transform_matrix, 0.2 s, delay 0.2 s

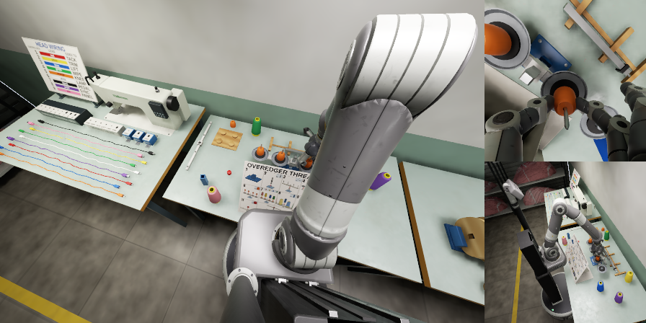R 454 -137 873, 2 -4 -100, 46 -89 5, 29, tips 0 -28 175, 30 95 176, 0 24 177, -30 95 176. Base. Camera 7 162 1567, 51 4 -86, 9 -100 0
matrix: 0.887 0.460 0.022 0.454 0.461 -0.886 -0.045 -0.137 -0.001 0.050 -0.999 0.873; gripper: 0.029; thumb: 0.000 -0.028 0.175; index: 0.030 0.095 0.176; middle: 0.000 0.024 0.177; ring: -0.030 0.095 0.176
base: 0.000 0.000 0.000

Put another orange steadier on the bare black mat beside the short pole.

matrix: 0.888 0.460 0.022 0.454 0.460 -0.887 -0.045 -0.136 -0.001 0.050 -0.999 0.877; gripper: 0.034; thumb: 0.000 -0.032 0.176; middle: 0.000 0.027 0.178
